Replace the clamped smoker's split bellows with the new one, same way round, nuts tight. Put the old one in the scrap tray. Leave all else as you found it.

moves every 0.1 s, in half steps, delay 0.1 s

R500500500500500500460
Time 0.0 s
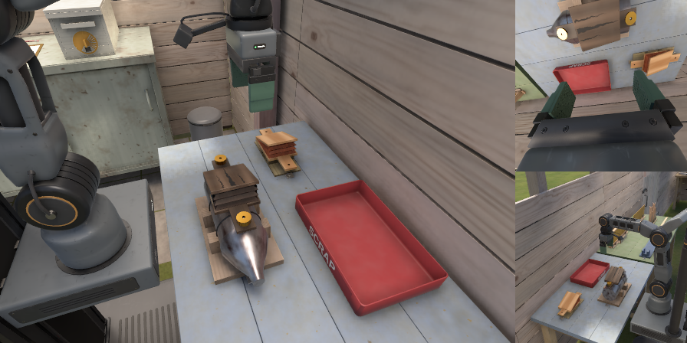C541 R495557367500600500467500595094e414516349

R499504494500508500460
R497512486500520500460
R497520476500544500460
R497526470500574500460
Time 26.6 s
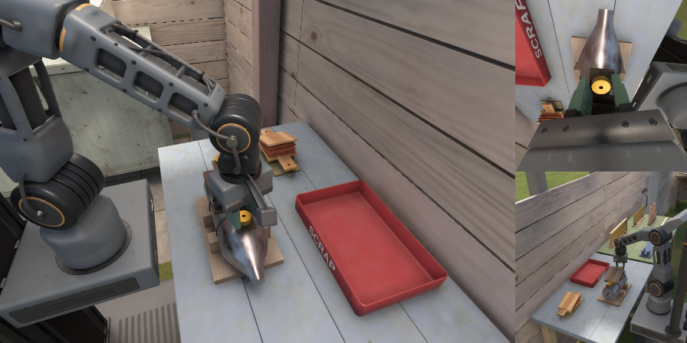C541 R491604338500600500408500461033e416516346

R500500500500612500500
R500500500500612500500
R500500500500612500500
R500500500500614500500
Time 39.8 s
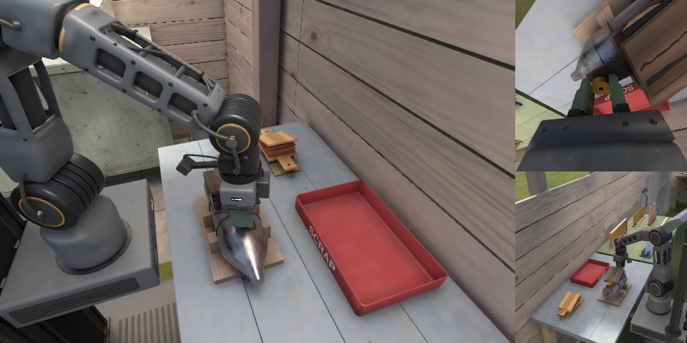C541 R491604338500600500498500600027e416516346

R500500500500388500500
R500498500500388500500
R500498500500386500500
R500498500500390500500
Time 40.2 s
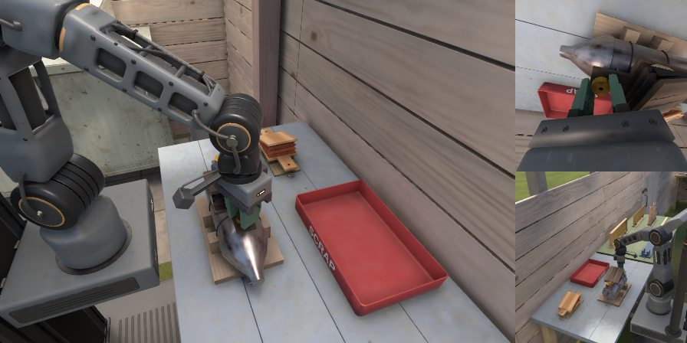C541 R491604338500600500424500565027e416516346

R500500500500390500500
R500500500498388500500
R500498500498388500500
R500498500500386500500
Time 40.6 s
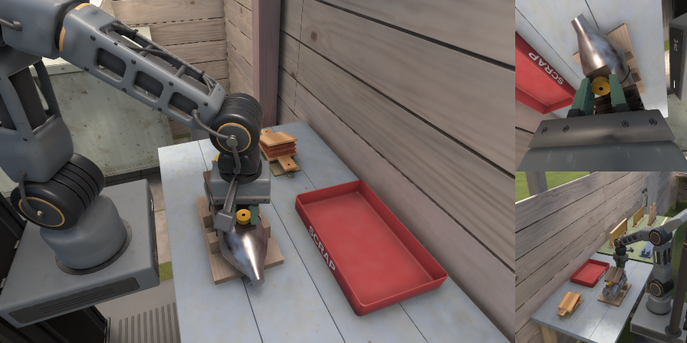C541 R491604338500600500402500478027e416516346

R500498500500386500500
R500500500500390500500
R500500500500402500500
R500500500500422500500
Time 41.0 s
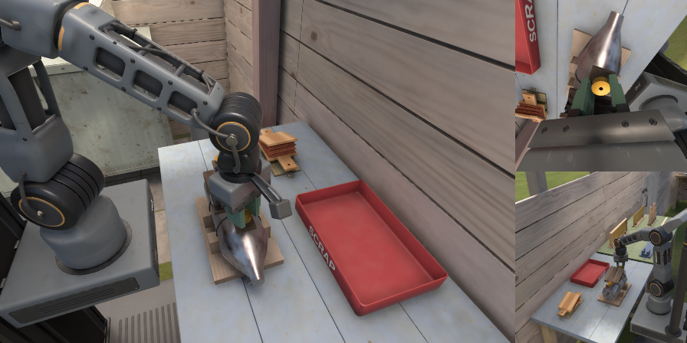C541 R491604338500600500442500419027e416516346

R500498500500456500500
hold
R500500500500498500500
hold
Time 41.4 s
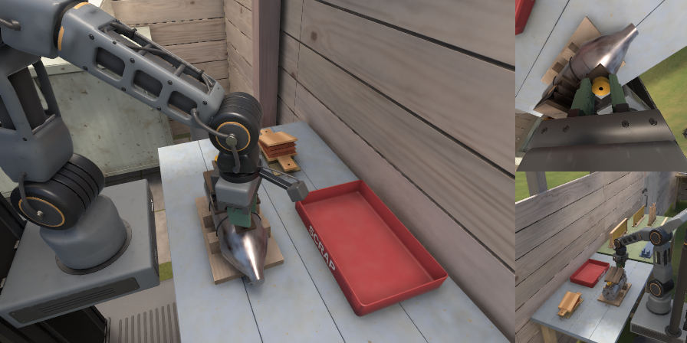C541 R491604338500600500475500403027e416516346

R500498500
R500486500
R500474500
R500460500
R502454498500502500500
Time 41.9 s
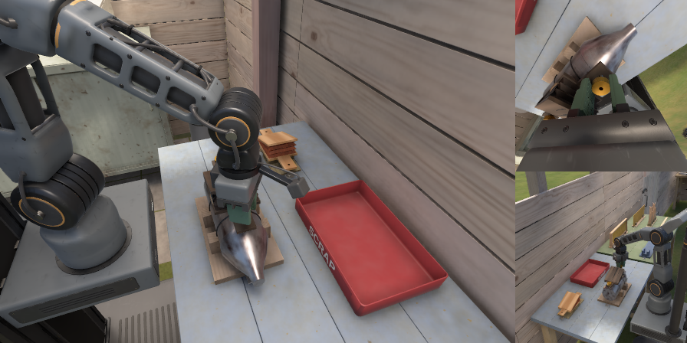C541 R491600338500600500475500403027e414516346

R511462491500512500500
R524480480500526500500
R544510466500550500500
R559534456500572500500
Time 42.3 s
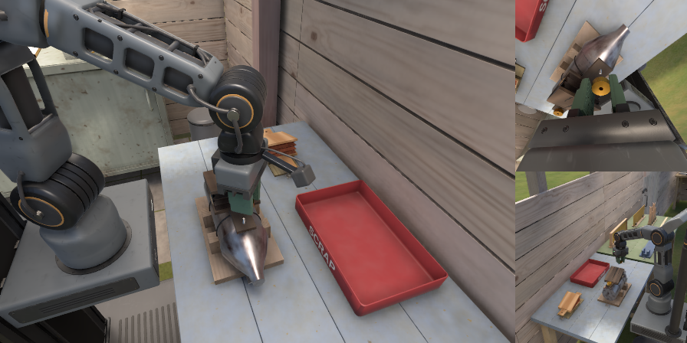C541 R494593336500600500466500406027e414516346

R567548451500586500500
R570556447500594500500
R568564449500596500500
R561572454500594498500
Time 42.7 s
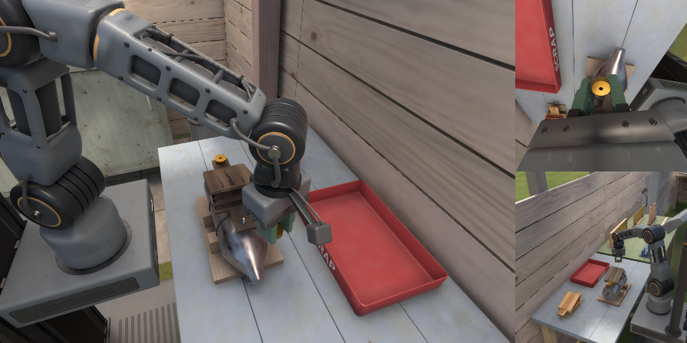C541 R507602326499600500418500442027e431520342

R548580465498594498500
R535590473498594500500
R524598484500594500500
R513596491500586498500
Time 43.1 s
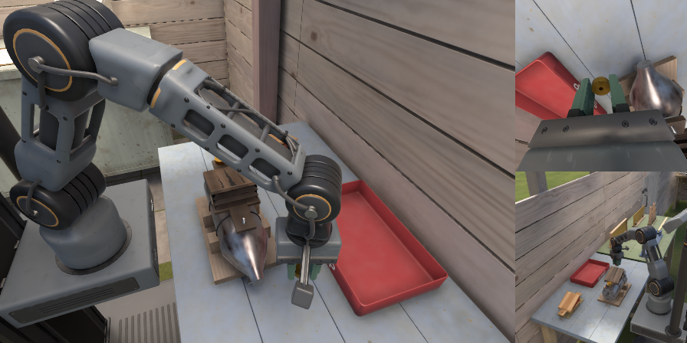C541 R518620318499600500400499509027e447529336

R504582496498562498500
R500562498500532500500
R500544500500512500500
R500528500500504500511
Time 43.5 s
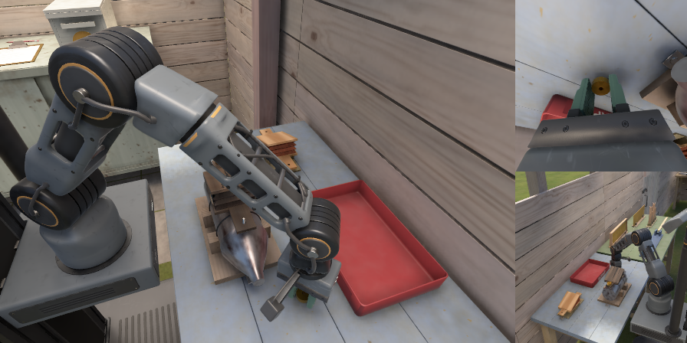C541 R520637317500600500415500553027e456535333

R498512502
hold
hold
hold
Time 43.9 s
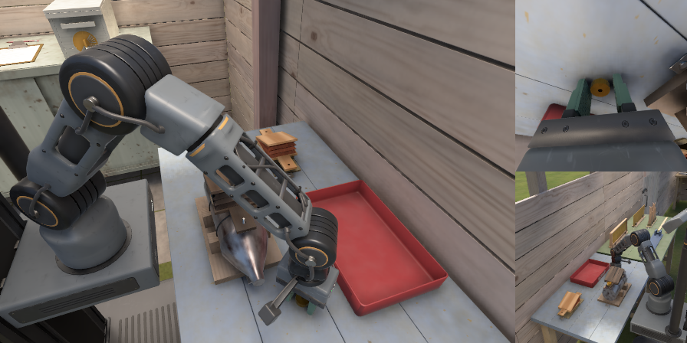C541 R520641317500600500416500554038e457537333

hold
R502482500
R502462500500500500496
R500436504
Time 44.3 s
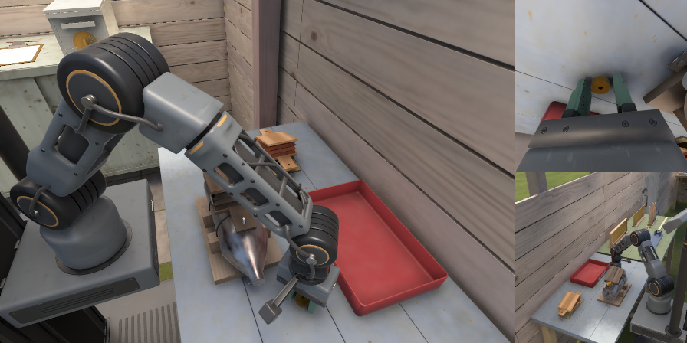C541 R520637317500600500416500554038e456535334

R499416508500502500500
R498400516500518500500
R495398526500542500500
R496406536500570500500
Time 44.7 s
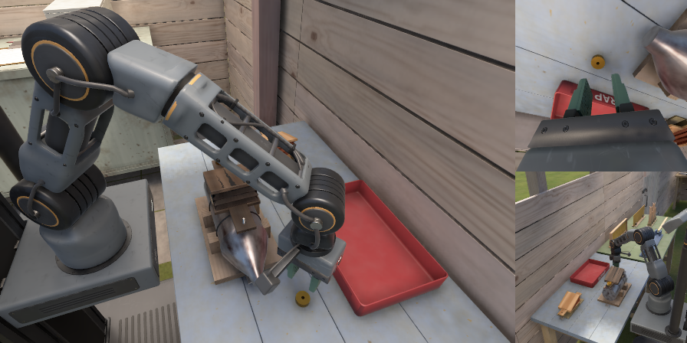C541 R519618320500600500425500566034e447528337

R495410544500592500500
R493420552502600500500
R490426561502604500500
R487436571500604500500
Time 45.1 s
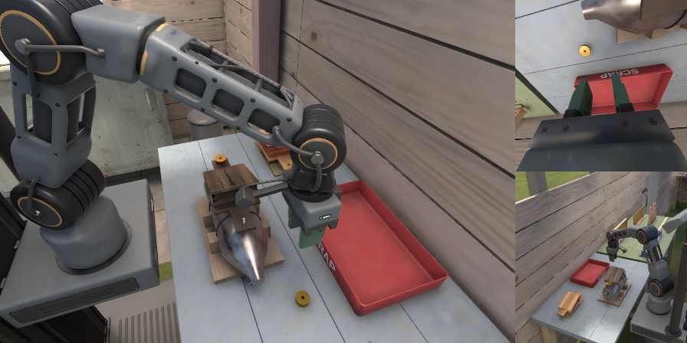C541 R518601330500600500478500598034e440524341

R484446577500602500500
R475458584502604500500
R469470587502606500500
R461484586502606500500
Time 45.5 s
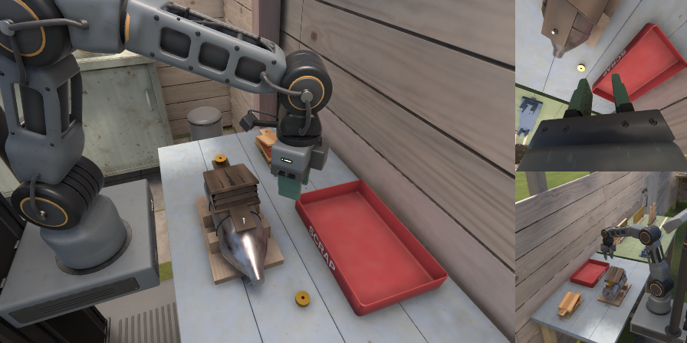C541 R514590347500600500552500586034e432521346

R453498586502606500500
R446506579502604500500
R438510574502604500500
R431514569502606500500
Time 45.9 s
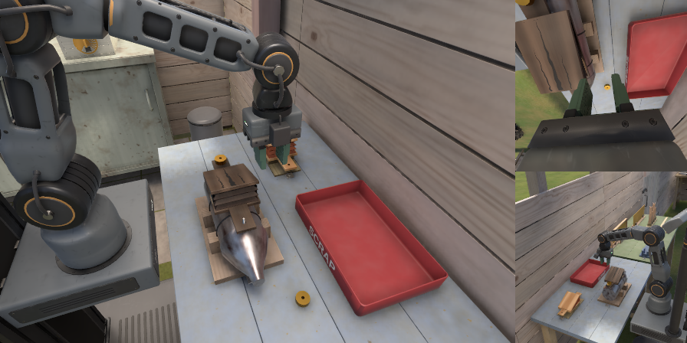C541 R503590364500600500597500524034e424518350

R427514565502604500500
R423516560502604500500
R422516554502600502500
R433516543500584502500
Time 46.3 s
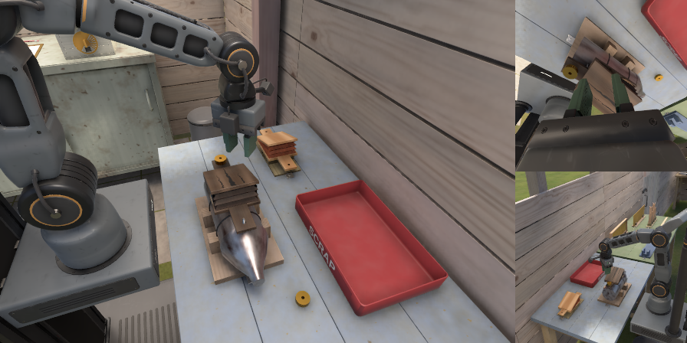C541 R485594379500600500582500443034e411516349

R444516534500564500500
R464514522502534500500
R479512512502512500500
hold
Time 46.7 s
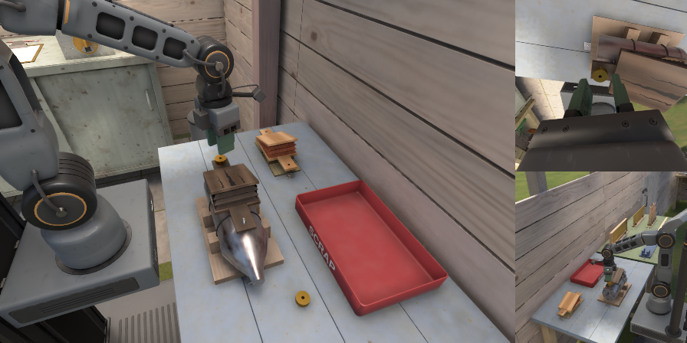C541 R477596384500600500562500421034e407516348

R498502502
R500500500
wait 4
R500508498
R500518498500502500500
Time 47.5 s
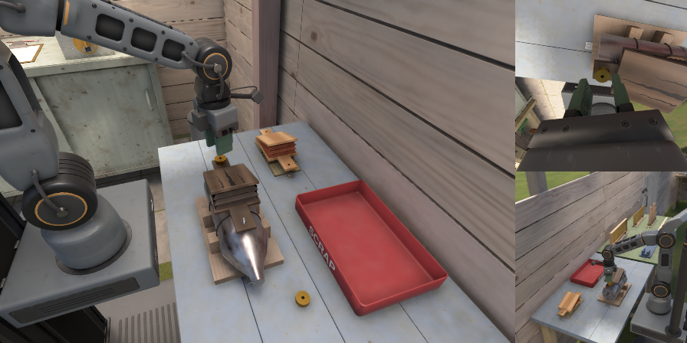C541 R476597385500600500562500421034e407516347

R498530496
R498534496500502500500
R500526498
R500516500
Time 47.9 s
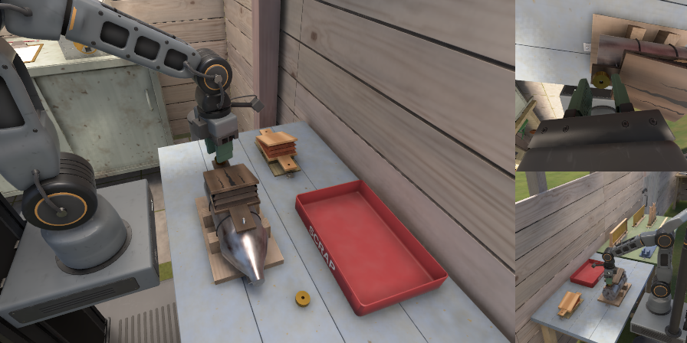C541 R476603384500600500561500421034e408516348

R500508500
R500502500
hold
R500498500500500500466
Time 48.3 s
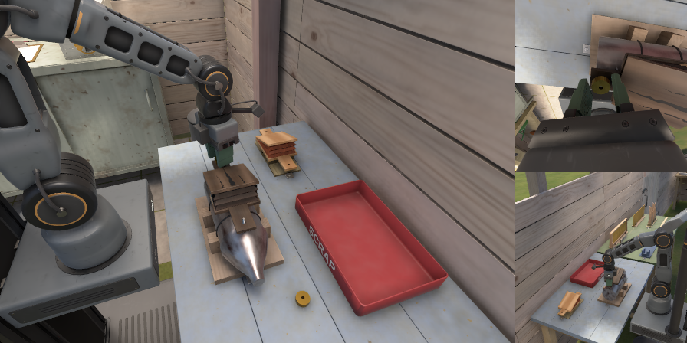C541 R476605384500600500561500420034e409516349

hold
R500500500
hold
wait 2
R500500500500496500500
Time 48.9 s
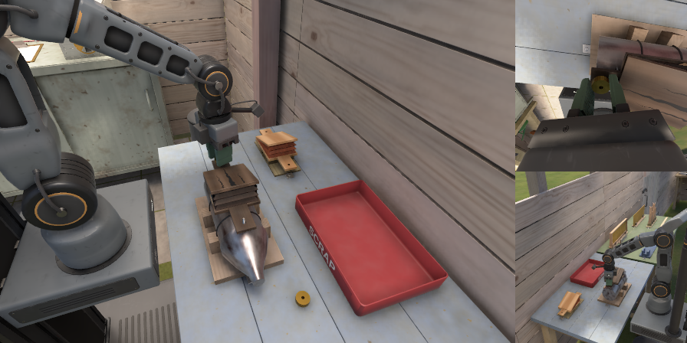C541 R476605384500600500561500420026e409516349

R500500500500470500500
R500500500500440500500
R500500500498414500500
R500500500498396500500
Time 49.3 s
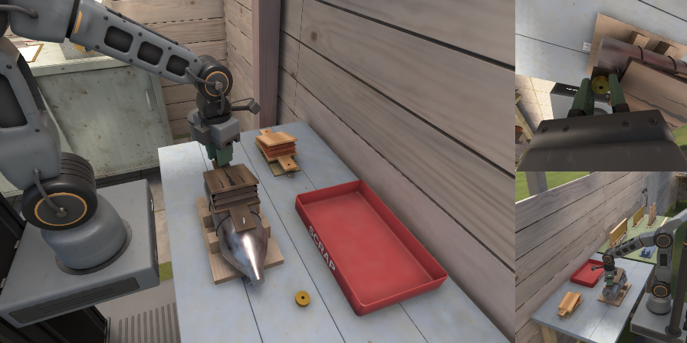C541 R476605384500600500576500435026e409516349

R500500500500388500500
R500500500500388500500
R500500500500388500500
R500500500500386500500
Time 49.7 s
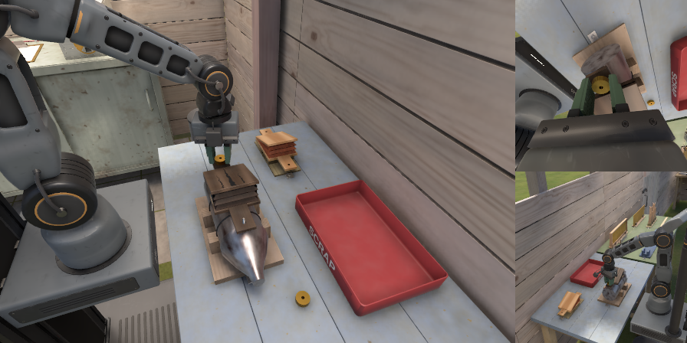C541 R476605384500600500598500519026e409516349

R500500500500388500500
R500500500500388500500
R500500500500388500500
R500500500500388500500
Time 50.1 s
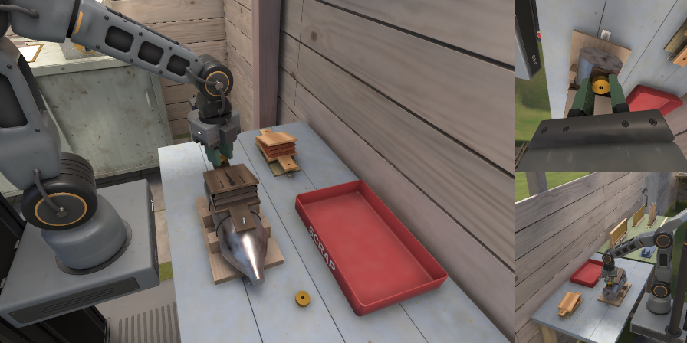C541 R476605384500600500551500586026e410516349

R500500500500388500500
R500500500500388500500
R500500500500388500500
R500500500500386498500
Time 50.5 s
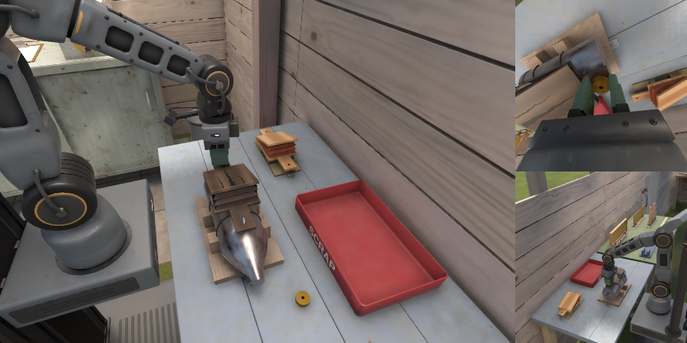C541 R476605384499600500481500598026e410516349

R500500500500386498500
R500500500498388500500
R500500500498388500500
R500500500500388498500
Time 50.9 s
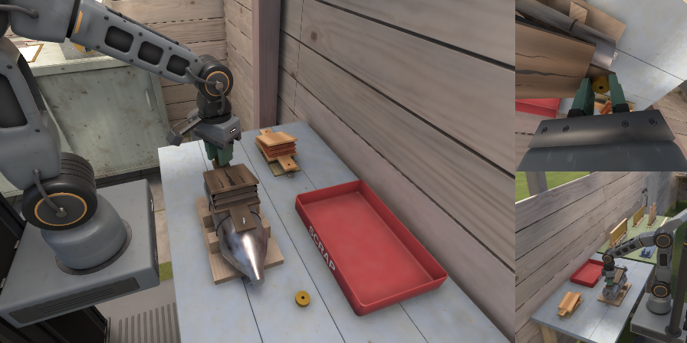C541 R476605384500600500414500552026e410516349

R500500500500388498500
R500498500500388498500
R500498500500388498500
R500498500500390498500
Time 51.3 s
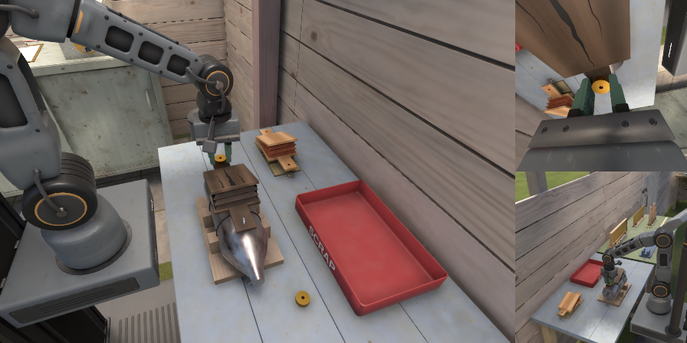C541 R476605384500600500408500462026e409516349

R500498500500388498500
R500498500500386500500
R500498500500386500500
R500498500500392500500
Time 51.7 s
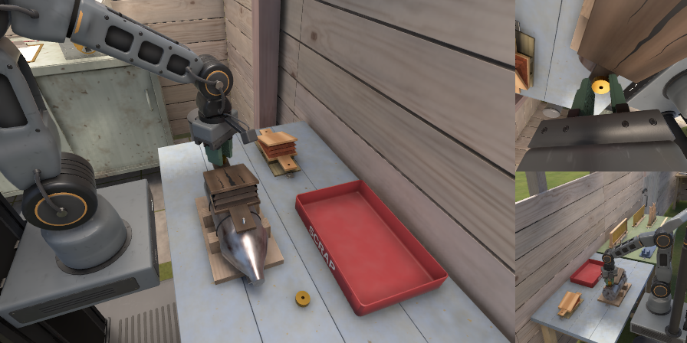C541 R476605384500600500457500410026e409516349

R500498500500404500500
R500498500500424500500
R500498500500456500500
hold
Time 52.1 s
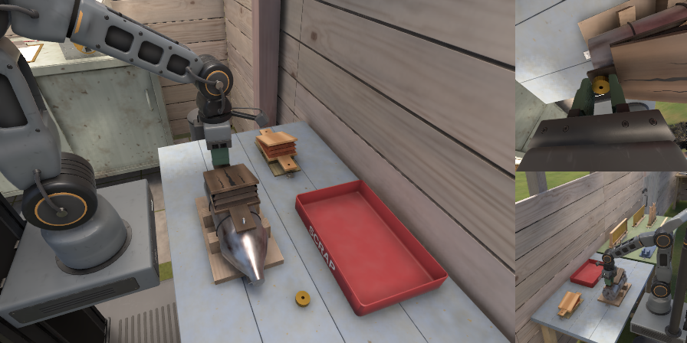C541 R476605384500600500525500403026e409516349

hold
hold
R500500500500500500510
R500500500500500500507
hold
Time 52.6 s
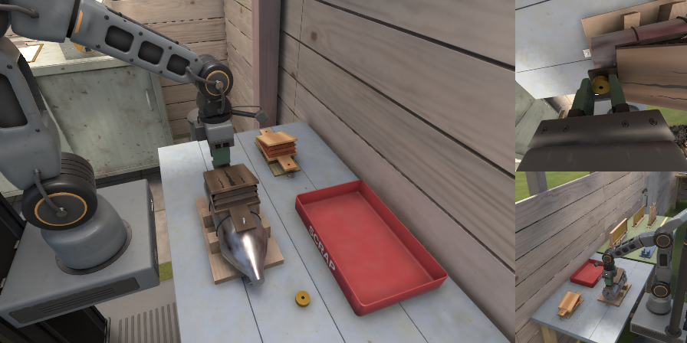C541 R476605384500600500532500405029e409516349

hold
R500500500500516500500
R500500500500546500500
R500500500500574500500
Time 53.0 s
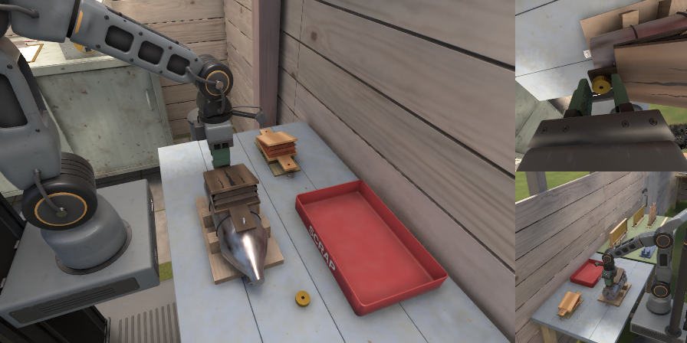C541 R476605384500600500518500402033e409516349

R500500500500596500500
R500500500500608500500
R500500500500612500500
R500500500500612500500
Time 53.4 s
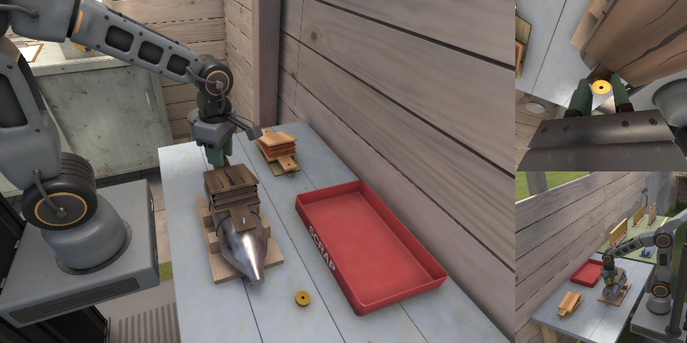C541 R476605384500600500453500412033e409516349

R500500500500612500500
R500500500500612500500
R500500500500612500500
R500500500500610500500
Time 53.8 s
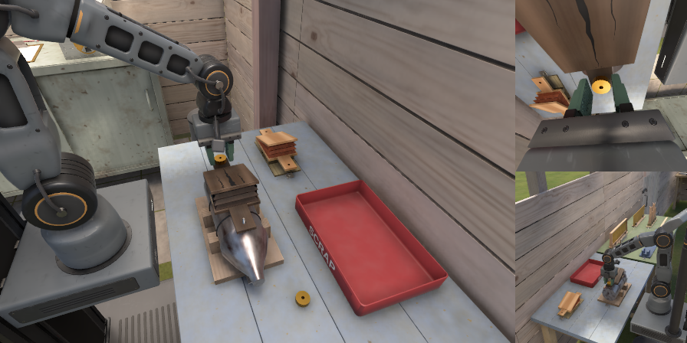C541 R476605384500600500403500476033e409516349

R500500500500612500500
R500500500500614500500
R500500500500612500500
R500500500500612500500
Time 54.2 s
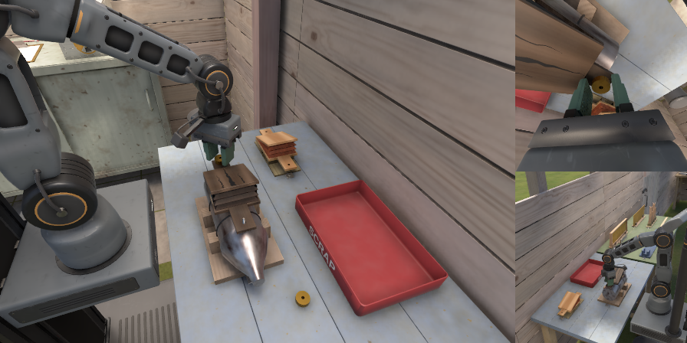C541 R476605384500600500416500555033e409516349

R500500500500614500500
R500500498500612500500
R500500498500612500500
R500500500500612500500
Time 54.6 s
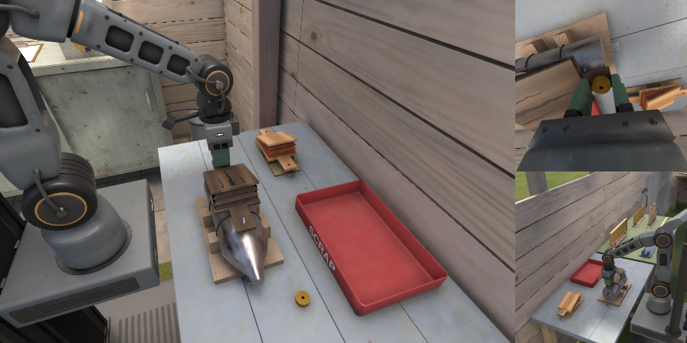C541 R476605384500600500485500599033e410516349

R500500500502612500500
R500500500502612500500
R500500500500614500500
R500500500500614500500
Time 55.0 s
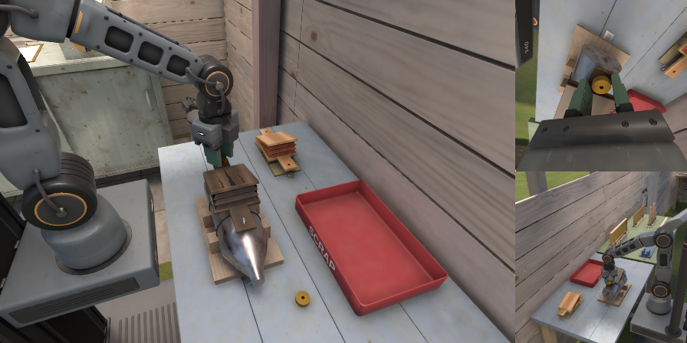C541 R476605384500600500563500578033e409516349

R500500500500610500500
R500500500500612500500
R500500500500612500500
R500500500500612500500
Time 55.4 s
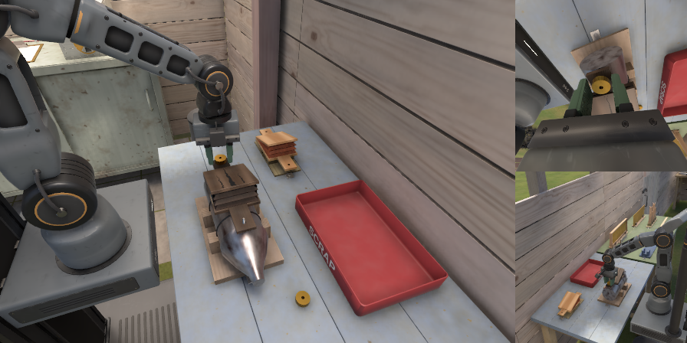C541 R476605384500600500600500506033e409516349

R500500500500612500500
R500500500500602500500
R500500500500588500500
R500500500500560500500
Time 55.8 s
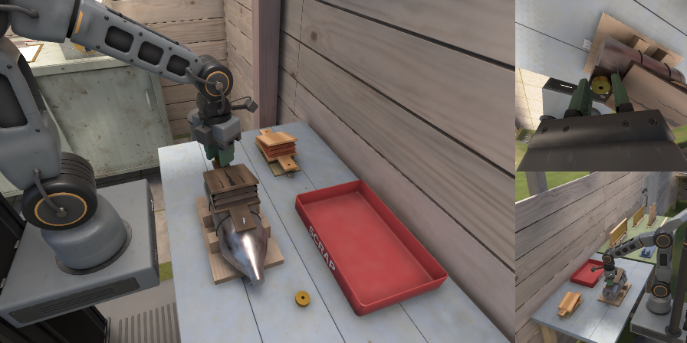C541 R476605384500600500570500428033e409516349

R500500500500528500500
hold
hold
R500500500500500500467
hold
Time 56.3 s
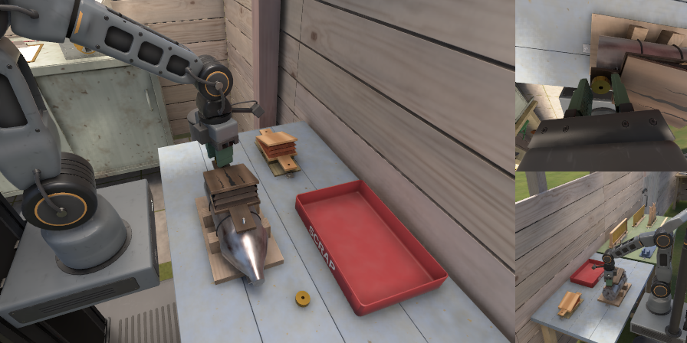C541 R476605384500600500560500420033e409516349

hold
hold
hold
hold
R502498500500496500500
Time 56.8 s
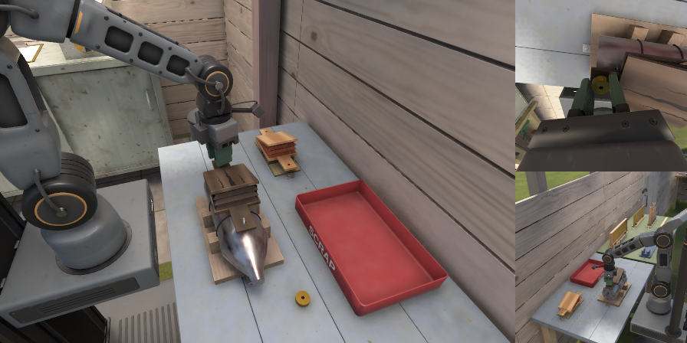C541 R476605384500600500560500420027e409516349

R502498500500470500500
R502498500500440500500
R502498500500412500500
R502498500500396498500
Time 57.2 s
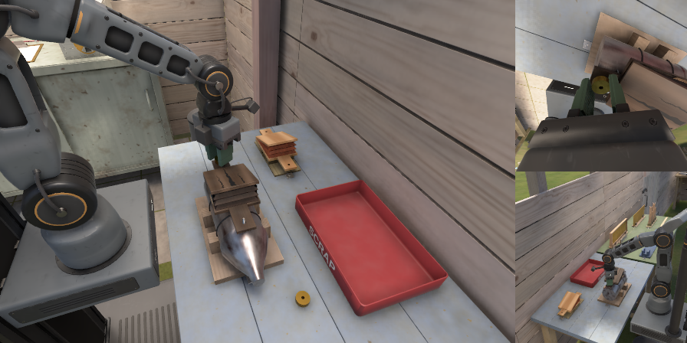C541 R476605384500600500587500450027e410516349

R500498500500390498500
R500498500500388500500
R500498500500388500500
R500498500500388500500
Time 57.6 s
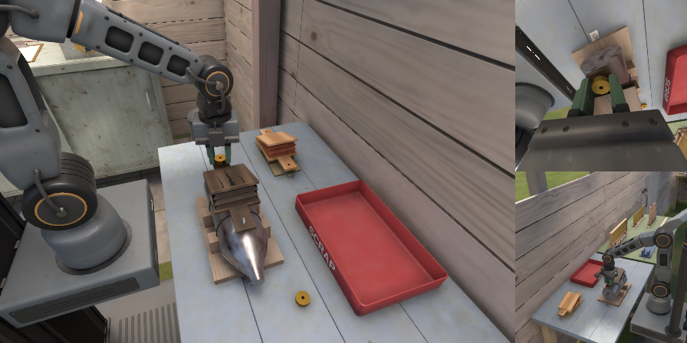C541 R476605384500600500595500530027e410516349

R500496500500388498500
R500496500500388498500
R500496500500388500500
R500496500500386500500
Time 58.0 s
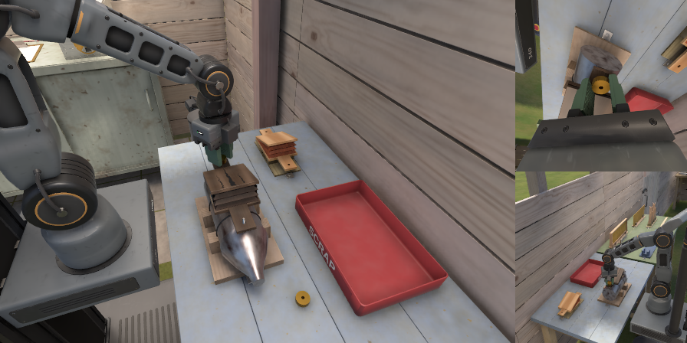C541 R476605384500600500543500590027e410516349

R500496500500386500500
R500496500500388500500
R500496500500390500500
R500496500500388500500
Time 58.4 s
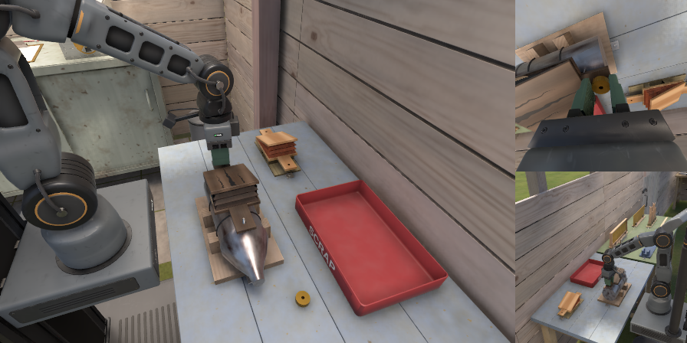C541 R476605384500600500470500596027e410516349

R500494500500388500500
R500494500500388500500
R500494500500388500500
R500494498500388500500
